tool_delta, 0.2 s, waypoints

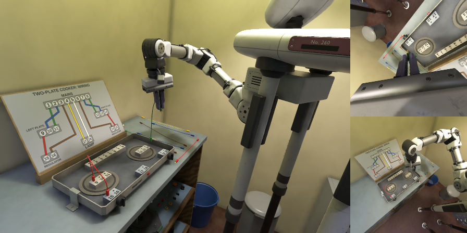R -39 248 771, 16 98 12, -86 20 -46, 7. Base. Camera 539, 3 35 94, 100 -9 0

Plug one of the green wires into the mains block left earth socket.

R532553493500494512493 B500500500
